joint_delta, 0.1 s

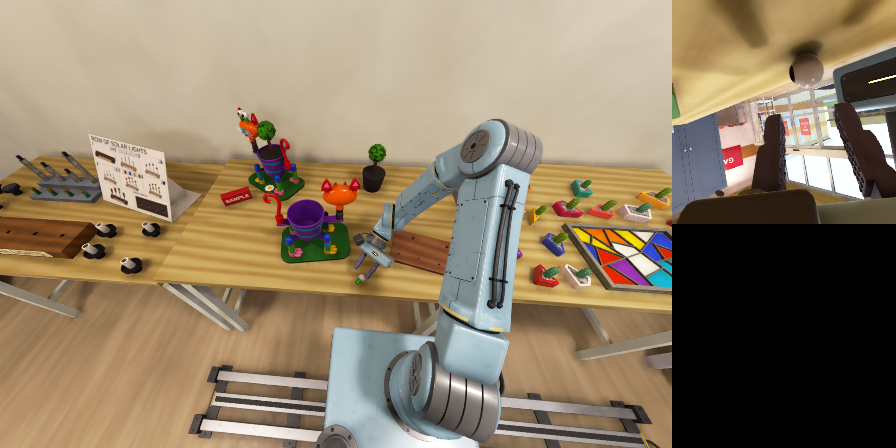R joints 13 49 27 122 7 58 15, 367 153 51, -59 49 -64, -63 -77 0, 36. Torso joints 513. Base. Camera 16 192 695, 63 6 -78, 10 -100 0

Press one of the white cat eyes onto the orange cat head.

R499505496500503491499500 T501 B500500500
